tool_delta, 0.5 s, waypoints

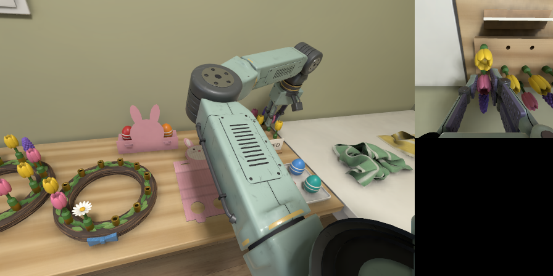R 269 378 679, -7 97 25, -96 0 -28, 24. Camera 455, 4 58 81, 100 -8 0

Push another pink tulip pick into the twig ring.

R495500482500500500496
